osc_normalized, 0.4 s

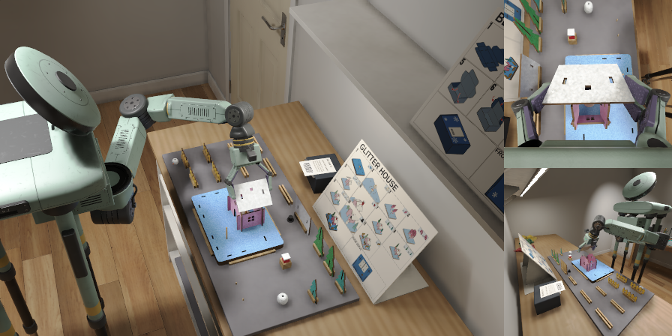R 637 -33 178, -3 -52 -86, -100 5 1, 109. Base. Camera 173 -1180 1405, 28 69 -67, 93 -36 2

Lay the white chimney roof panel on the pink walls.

[-0.020, 0.009, -0.237, -0.033, 0.001, 0.051, -0.66, 0.000, 0.000, 0.000]
